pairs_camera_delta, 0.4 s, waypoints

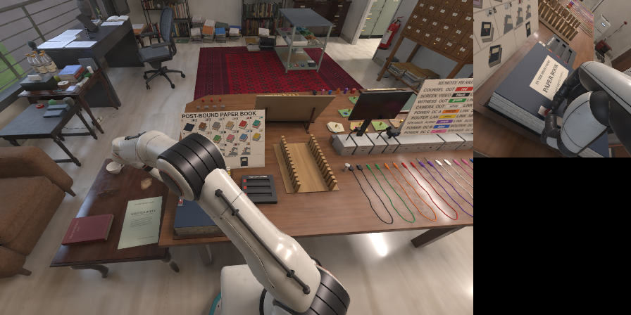R -238 131 863, 0 68 73, 100 -4 4, 0, tips 25 51 155, 26 81 157, 9 62 96, -14 59 85, -30 57 77. Base. Camera 802, 0 -68 -73

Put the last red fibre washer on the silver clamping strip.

position x=+0 y=+1 z=+1 grip=+3 thumb thumb_x=+0 thumb_y=-2 thumb_z=+0 index index_x=+0 index_y=+3 index_z=+0 middle middle_x=+0 middle_y=+0 middle_z=+0 ring ring_x=+0 ring_y=+0 ring_z=-1 little little_x=+0 little_y=+0 little_z=+0
